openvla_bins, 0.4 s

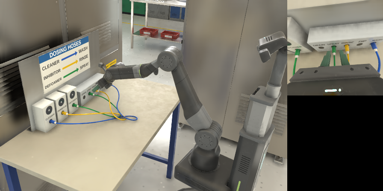R -292 -40 1696, -66 47 59, 42 -42 81, 30. Base. Camera 1693, 3 -88 -48

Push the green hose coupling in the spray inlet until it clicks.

124 131 127 128 128 128 69 128 128 128
